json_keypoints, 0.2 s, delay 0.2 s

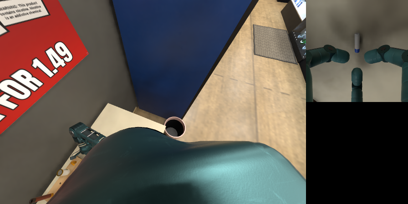R 332 300 30, 0 0 -100, 99 -17 0, 27, tips 0 -22 137, 19 11 136, -18 11 137. Base. Camera 92 -25 856, 46 -19 -87, -38 -93 0
{"arm": {"points": [332.6, 300.5, 149.5, 309.4, 304.4, 29.6, 355.3, 296.5, 29.5], "thumb": [0.0, -22.0, 136.8], "index": [18.6, 10.7, 136.3], "middle": [-18.4, 10.6, 136.5]}, "base": [0.0, 0.0, 0.000]}

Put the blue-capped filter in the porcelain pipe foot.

{"arm": {"points": [333.8, 299.2, 131.7, 310.7, 303.2, 11.8, 356.4, 295.4, 11.7], "thumb": [0.0, -21.9, 136.9], "index": [18.6, 11.2, 136.5], "middle": [-18.4, 11.1, 136.7]}}
